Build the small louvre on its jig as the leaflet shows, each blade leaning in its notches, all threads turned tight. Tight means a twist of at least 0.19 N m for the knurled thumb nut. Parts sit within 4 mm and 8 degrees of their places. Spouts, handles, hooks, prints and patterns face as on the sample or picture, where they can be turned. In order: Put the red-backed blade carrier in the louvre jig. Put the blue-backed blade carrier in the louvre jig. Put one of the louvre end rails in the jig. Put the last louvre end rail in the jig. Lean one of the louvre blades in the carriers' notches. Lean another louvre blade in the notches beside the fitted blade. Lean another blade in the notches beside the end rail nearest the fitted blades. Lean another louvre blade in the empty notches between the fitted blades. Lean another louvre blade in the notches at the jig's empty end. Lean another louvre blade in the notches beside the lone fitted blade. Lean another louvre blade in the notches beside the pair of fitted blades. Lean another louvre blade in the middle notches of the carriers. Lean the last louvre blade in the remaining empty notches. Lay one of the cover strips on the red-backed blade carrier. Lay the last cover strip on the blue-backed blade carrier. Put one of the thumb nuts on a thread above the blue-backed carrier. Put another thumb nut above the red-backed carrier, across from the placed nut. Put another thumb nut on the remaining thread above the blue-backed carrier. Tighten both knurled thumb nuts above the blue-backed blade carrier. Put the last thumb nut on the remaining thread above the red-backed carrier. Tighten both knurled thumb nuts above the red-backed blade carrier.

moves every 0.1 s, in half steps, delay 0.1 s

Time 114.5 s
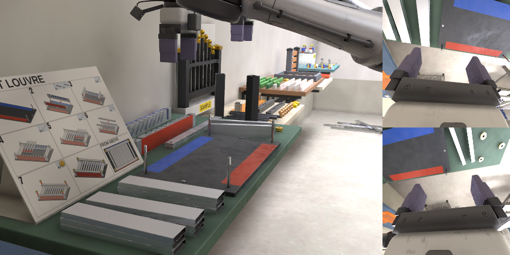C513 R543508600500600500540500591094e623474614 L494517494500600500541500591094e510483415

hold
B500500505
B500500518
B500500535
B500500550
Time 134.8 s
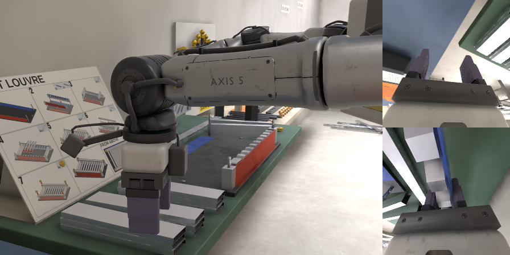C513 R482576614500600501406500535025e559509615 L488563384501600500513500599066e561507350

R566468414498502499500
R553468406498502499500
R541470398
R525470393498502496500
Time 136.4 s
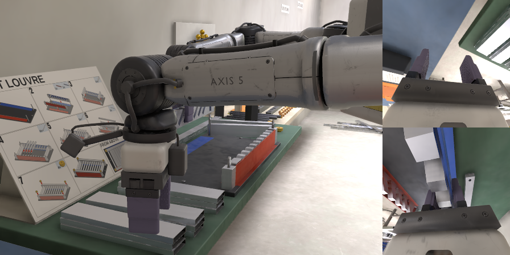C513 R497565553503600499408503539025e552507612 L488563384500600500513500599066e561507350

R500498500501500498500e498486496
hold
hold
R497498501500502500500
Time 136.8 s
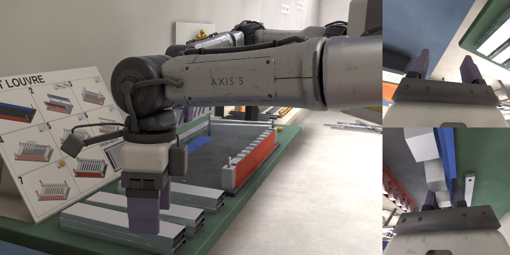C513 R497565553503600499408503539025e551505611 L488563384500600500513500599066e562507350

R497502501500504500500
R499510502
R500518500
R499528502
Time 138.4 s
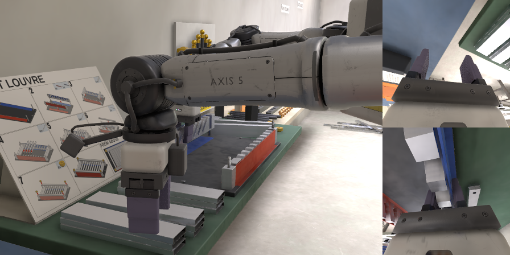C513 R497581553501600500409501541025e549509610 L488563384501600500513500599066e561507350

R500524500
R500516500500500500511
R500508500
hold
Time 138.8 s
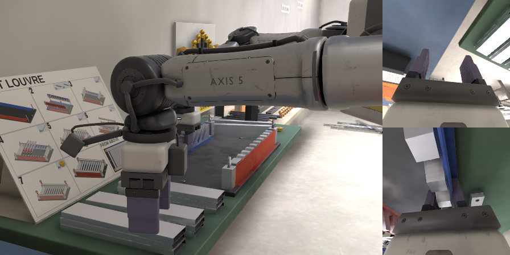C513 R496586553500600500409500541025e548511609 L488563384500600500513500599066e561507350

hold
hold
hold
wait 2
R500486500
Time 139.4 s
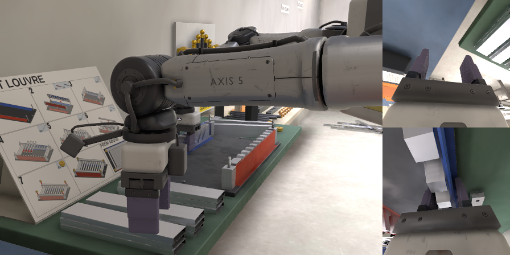C513 R497587553501600501409500541036e547511609 L488563384500600500513500599066e561507350

R500470500e507486504 Le502500501
R499442502e512480507
R499420502
R500412500
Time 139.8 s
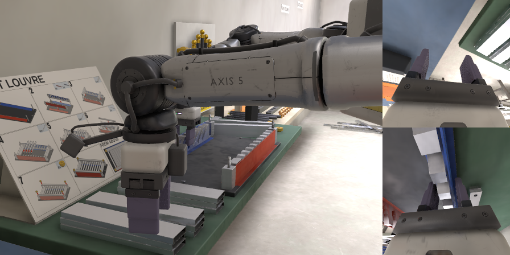C513 R496580553501600501409500541036e549508610 L488563384500600500513500599066e562507350

R500418500
R501438498
R500462500
R500484500
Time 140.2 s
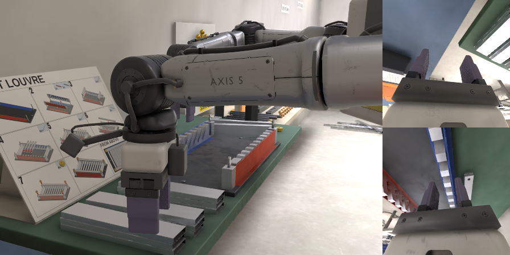C513 R497563553500600500409500541036e552505612 L488563384500600500513500599066e562507350

hold
hold
B500500499
R500500500 B500500492
B500500480
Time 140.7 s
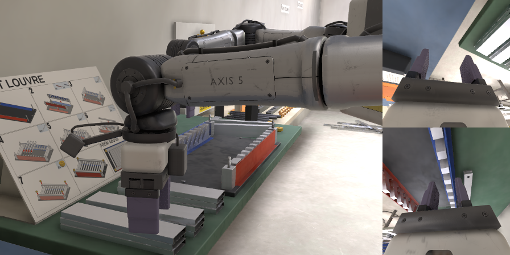C513 R497561553501600501409500541036e552505612 L488563384500600500513500599066e561507350

B500500465
B500500452
B500500441
B500500433
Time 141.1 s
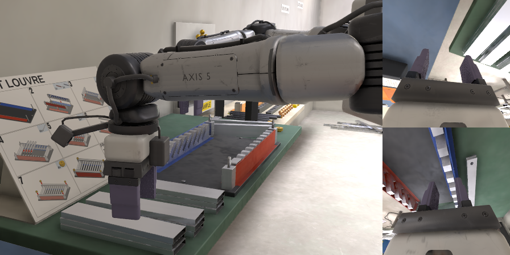C513 R504561564501600500413500549036e565505618 L480563397500600500522500597066e550507357

R500500500 B500500427
B500500424
B500500425
B500500430
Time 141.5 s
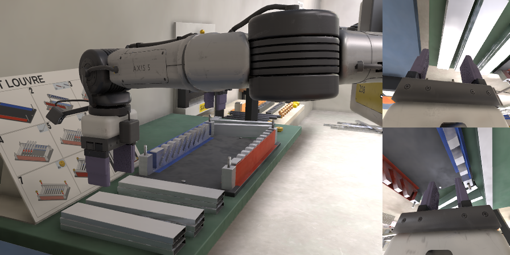C513 R525561588501600500425500566036e596505627 L466563428501600500542500591066e527507375

B500500437
B500500447
B500500459
B500500472
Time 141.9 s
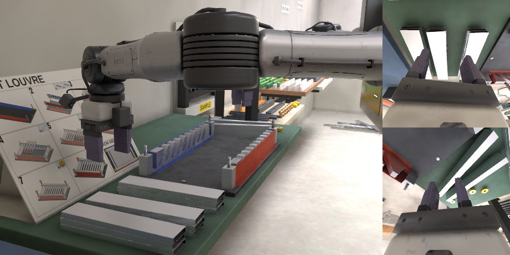C513 R548561604501600500439500579036e625505629 L460563459501600500558500581066e509507395

B500500487
hold
hold
R496504502500504500500 B500500499
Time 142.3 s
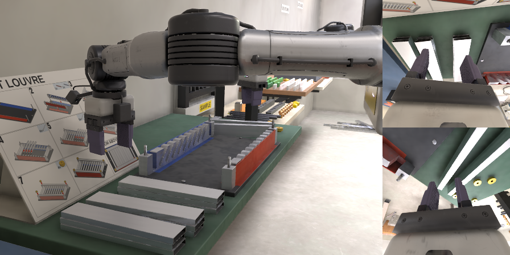C513 R555561608501600500443500582036e633505629 L459563468500600500563500578066e505507401

R494508506500512500500
R493512508500520500500
R489514507500528500500
R488516509500534500500
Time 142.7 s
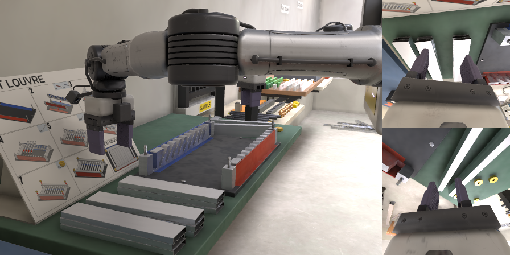C513 R554563609501600500450500586036e632505629 L459563468500600500563500578066e505507401

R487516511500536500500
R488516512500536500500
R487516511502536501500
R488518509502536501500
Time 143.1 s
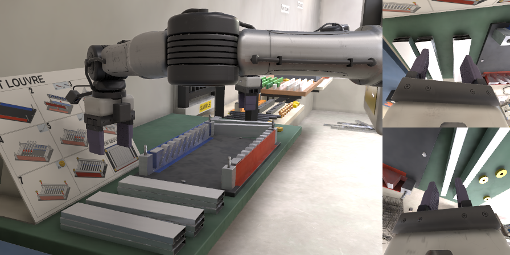C513 R551566611501600500473501596036e629506629 L459563468500600500563500578066e505507401

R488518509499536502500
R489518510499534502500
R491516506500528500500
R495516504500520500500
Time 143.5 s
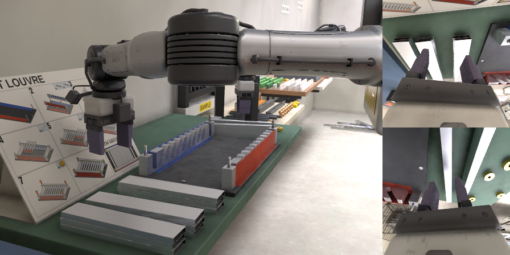C513 R549570613500600500499500600036e627507629 L459563468500600500563500578066e505507401

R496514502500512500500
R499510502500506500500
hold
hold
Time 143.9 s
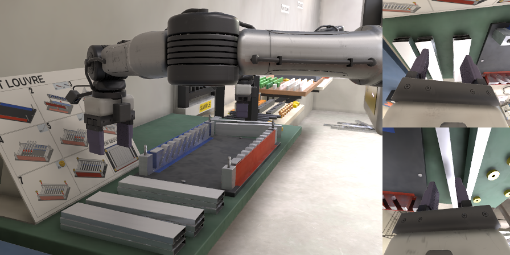C513 R548573613500600500510500599036e626508629 L459563468500600500563500578066e505507401

hold
R514504504
R528510508
R534514509
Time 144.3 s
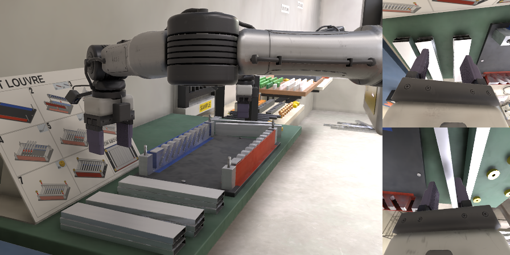C513 R549574614500600500510500599036e627508629 L459563468500600500563500578066e505507401

R531516507
R517524503e513502501
R504534500e495502501
R497546501e485504502
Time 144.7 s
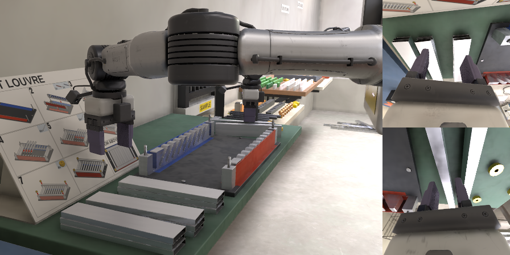C513 R555578615500600500510500599036e632509629 L459563468500600500563500578066e505507401

R500554500500500500488
R500542500
R500528500
R500512500
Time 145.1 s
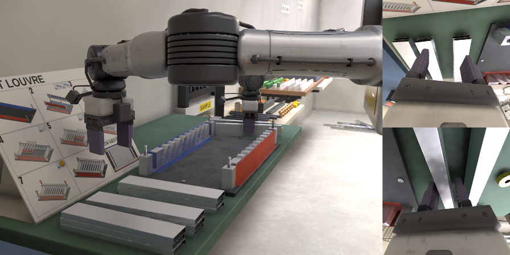C513 R554587615500600499510501599035e629511629 L459563468500600500563500578066e505507401

hold
hold
R500500500500500500486
hold
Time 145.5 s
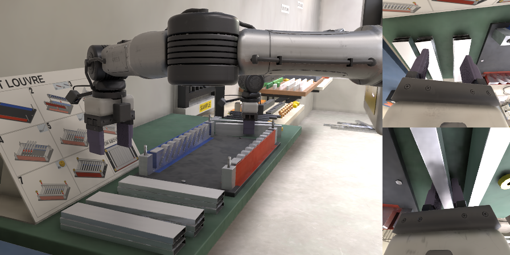C513 R555588615500600500510500599020e629511629 L459563468500600500563500578066e505507401

hold
hold
R500500500
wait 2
R500484500
R498462499
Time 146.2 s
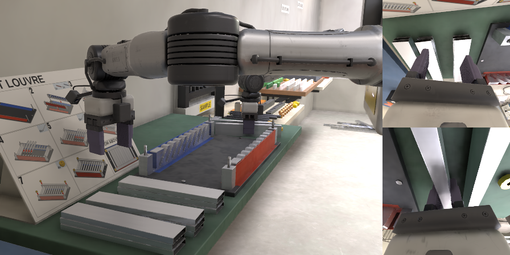C513 R554588615500600500510500599018e629511629 L459563468500600500563500578066e505507401

R495432490502502501500
R490410478503504499500
R481404458503506499500
R471414440503506499500e464470497
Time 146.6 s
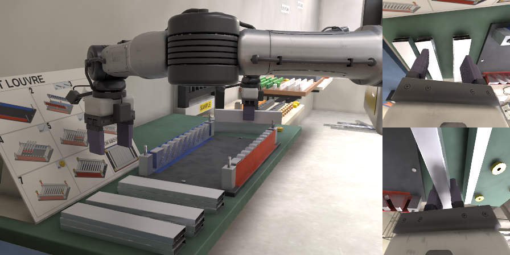C513 R553573612500600501512499599018e631509629 L459563468500600500563500578066e505507401

R462434421503506499500
R457450409504508498500
R454466402503508499500
R453478399503508499500
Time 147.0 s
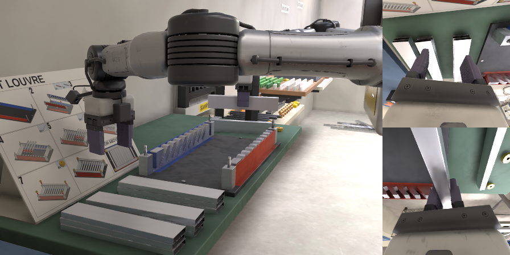C513 R545560595501600504517496598018e620503628 L459563468500600500563500578066e505507401

R454490398503508499500e402476473
R453496397503506499500e397476466
R453500397503506499500e393480456
R453504397503508499500
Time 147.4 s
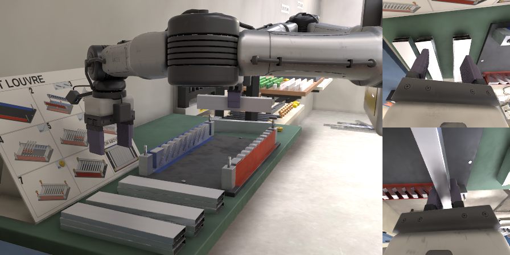C513 R535558573502600506522494597018e599498623 L459563468500600500563500578066e505507401

R453506397503508499500
R453506397503508499500
R453506397503506499500
R453506397503506499500e410498425
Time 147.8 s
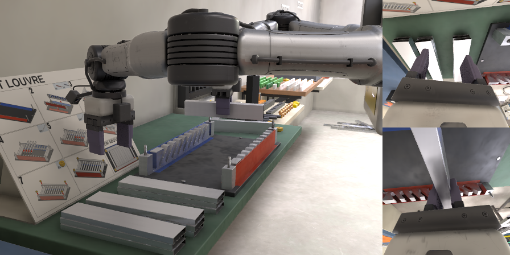C513 R525559551503600509528491595018e577497611 L459563468500600500563500578066e505507401

R454506398503508499500e416498419
R454506398503508499500e422498413
R454506398503506499500e430500411
R453506397502506501500
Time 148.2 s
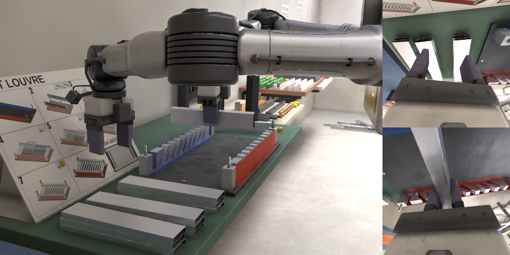C513 R516561529505599511533488594018e559496593 L459563468500600500563500578066e505507401

R453506397502508501500
R453510399504508500500
R456520406
R464530417502502501500e465524411
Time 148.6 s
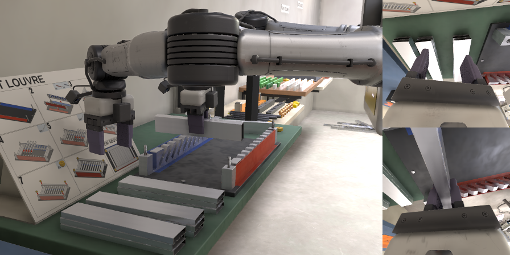C513 R506563507506599513538486591018e546499572 L459563468500600500563500578066e505507401

R477536449500502500500e480522444
R490534482e491516473
R497522501e497512493
hold
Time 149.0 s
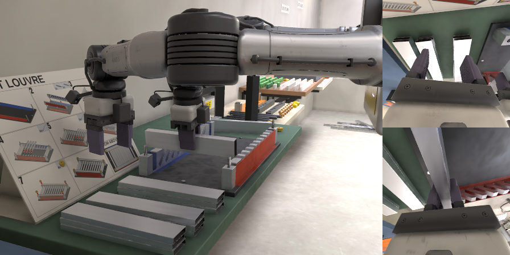C513 R502570498506599513539485591018e541503559 L459563468500600500563500578066e505507401

hold
hold
R500506500500502500500
R502514501
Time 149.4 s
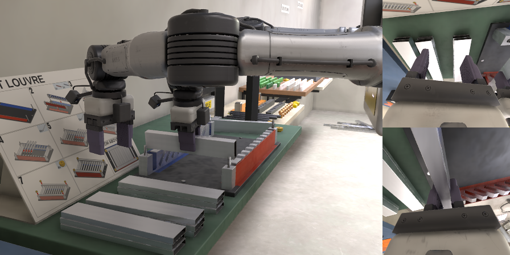C513 R502570498506599513539485591018e541504559 L459563468500600500563500578066e505507401

R500518500500502500500
R501514498
R499508495
R497504493
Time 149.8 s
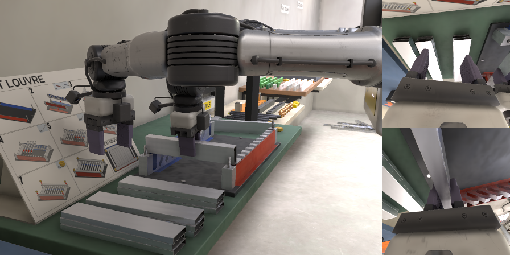C513 R502573497506599513540485590018e541506559 L459563468500600500563500578066e505507401

R498502496496500502500
R500504500492500505500
R501508503484500507500
R501516503480500509500
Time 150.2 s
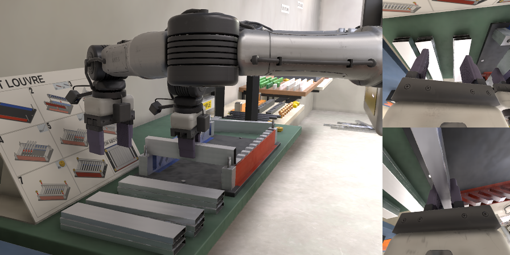C513 R502574497504599509541490591018e541507559 L459563468500600500563500578066e505507401

R501534505484500507500
R501548503
R500544500497500501500
R500528500500500500512
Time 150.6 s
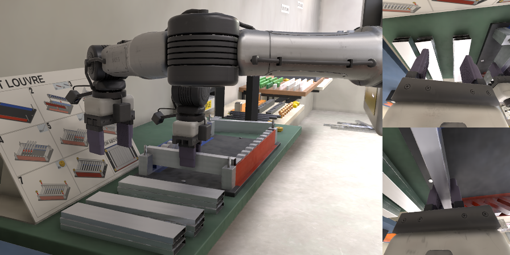C513 R502582497500600500541500591018e542512565 L459563468500600500563500578066e505507401

R500512500
R500504500
hold
hold
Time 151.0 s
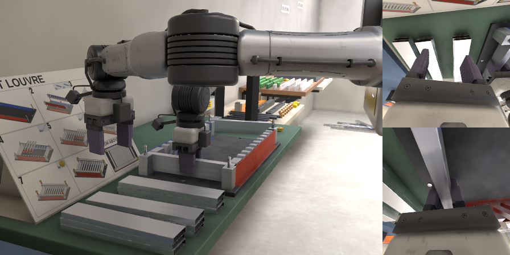C513 R502584497500600500541500591025e542515564 L459563468500600500563500578066e505507401

hold
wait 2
R500484500e501484503 L506502487
R500464500e501472505 L511506470500498500500
R500438500e500460507 L519510441500492500500
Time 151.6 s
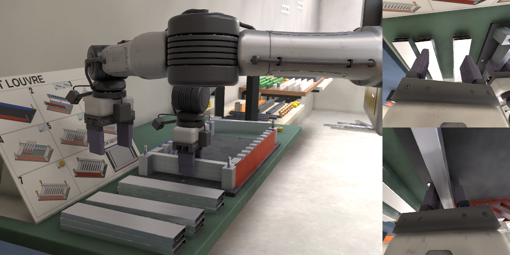C513 R502583497500600500541500591030e542514564 L460563467500600500563500578066e505507400

R503422507500500500505e505454515 L528514419500486500500
R515432537e519456546 L534518406500484500500
R529458571500498500500e531472572 L537518403500484500500
R537482597500496500500e544482590 L537518403500482500500
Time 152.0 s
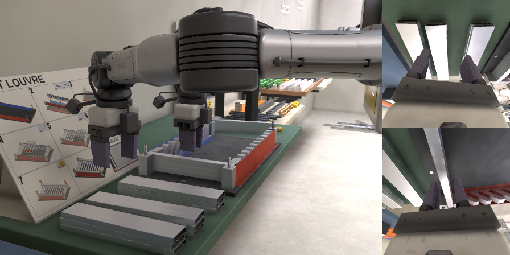C513 R503569500500600500540500591031e544505569 L465566451500600500556500583066e511508385

R538496603501494498500e550490591 L536520405500482500500
R538500603501494498500e556496590 L533524408499484497500
R538502603500494500500e560496586 L528526419499488497500
R539504605500496500500e567496583 L519530449500492500500
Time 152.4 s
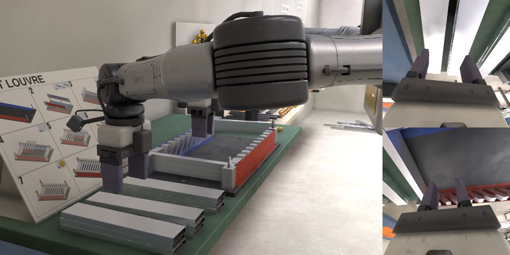C513 R511567521499600500537500593035e554502588 L473570431500600500545500589066e521509367

R542502605501496498500e572494578 L510526476
R540500604501494498500 L502516492
R538500603500494500500
R538502603500496500500
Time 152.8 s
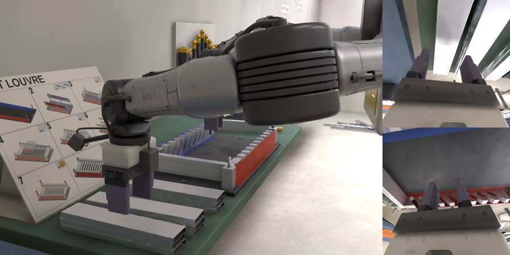C513 R519567543500600500534500594035e569502605 L475575424500600500542500591066e525511362

R540502604501496498500e586502559
R540502604501494498500e586500552
R538502603500494500500e589502547
R538502603500494500500e587500538
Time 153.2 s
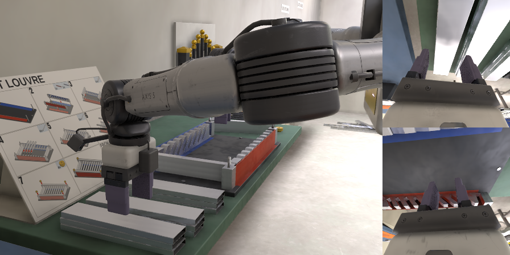C513 R528567565500600500530500595035e587502618 L475575424500600500542500591066e525511362

R540502604
R540498604501496498500
R540502604501494498500
R538502603500494500500
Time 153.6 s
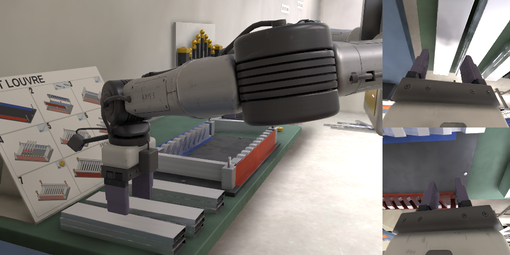C513 R536568587500600500526500596035e606504626 L475575424500600500542500591066e525511362

R538502603500496500500
R540502604500496500500e569504509
R538502603502496501500e560502506
R535506596502496501500
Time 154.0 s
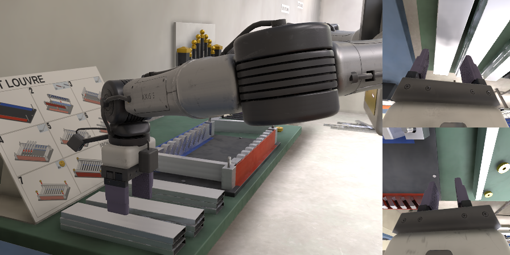C513 R544568609500600499523501597035e622506629 L475575424500600500542500591066e525511362

R533514585501496498500
R523522558 L500500500
R512524531
R503516511
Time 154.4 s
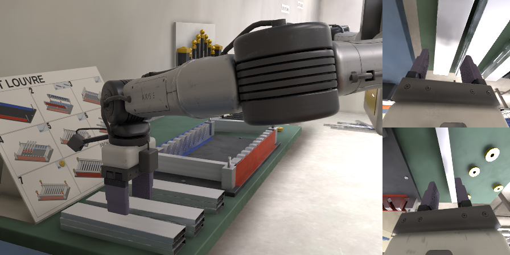C513 R551571627500600499520501598035e631507629 L475575424500600500542500591066e525511362

hold
hold
hold
hold
hold
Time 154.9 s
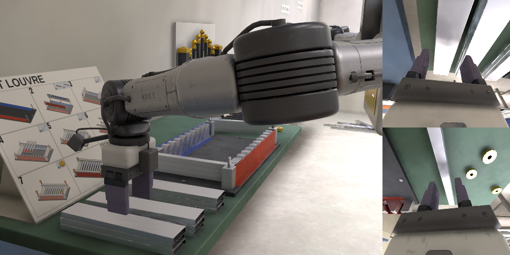C513 R551573629500600500520500598035e631508629 L475575424500600500542500591066e525511362

R499500497
hold
hold
hold
R498510499 L500512500
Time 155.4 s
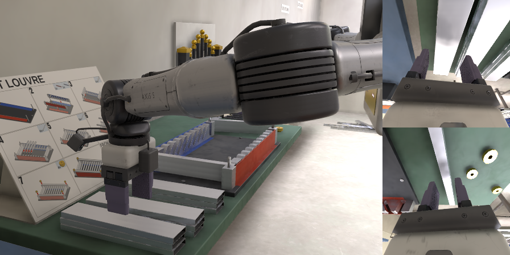C513 R551573628500600500520500598035e631508629 L475575424500600500542500591066e525511362

R498522499 L501526498
R498540499 L501538498
R498554499 L500542500500500500489
R498556499 L500536500
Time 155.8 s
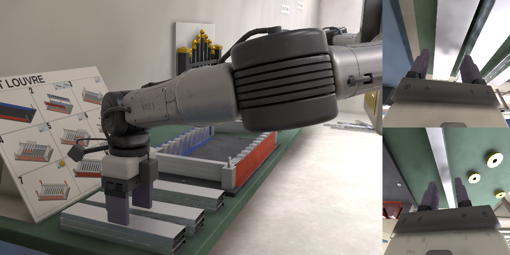C513 R551579628501600500520500598035e629509629 L475581424500600500542500591066e525513362

R500546500500500500489 L498522499
R500532500
R500520500 L500502500
hold
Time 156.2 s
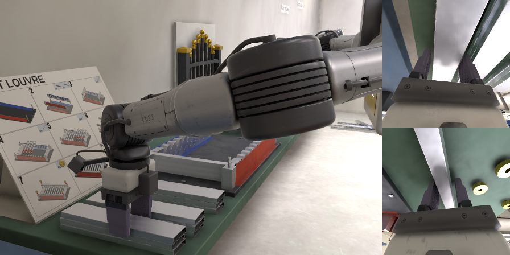C513 R551588628501600500520500598033e627511629 L475585424500600500542500591056e524515363

hold
R500498500501500503486 L500500500500500500486
hold
R500500500500500500500
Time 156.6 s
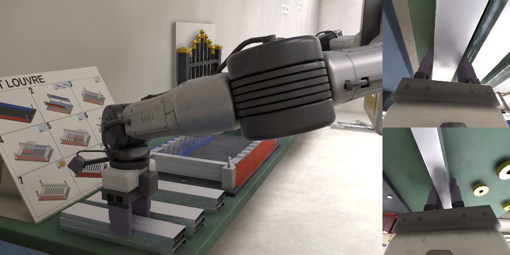C513 R551588628500600500520500598019e627512629 L475585424500600500542500591049e524515363

hold
L500500500500500500491
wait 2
R498486499e502490501 L501482503
R497468493e506486501 L504464509
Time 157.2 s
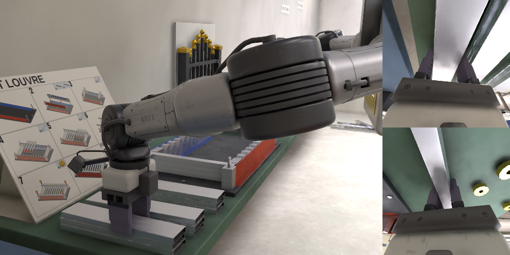C513 R551588628500600500520500598018e627512629 L475585424500600500542500591049e524515363

R493446473497504501500e508486502 L513444533505498499500
R489430449495508501500e508484498 L527436560510498495500
R484426430492512502500e498478499 L535442585514500492500
R480432420492512502500 L543458599517500491500
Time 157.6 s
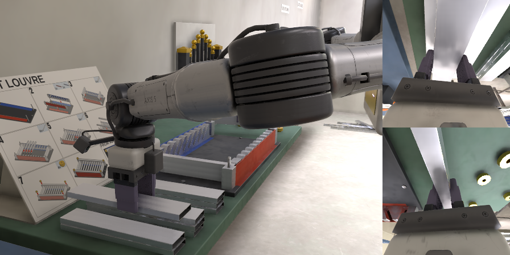C513 R550578622499600498523502597018e628509629 L478575430502600503541496591049e524512364

R479436415492512502500 L545470607520500491500e471492536
R478440412491512504500 L547478608520500491500
R477450407489512503500 L547482608520500491500
R477466407490510501500 L547484608521500492500
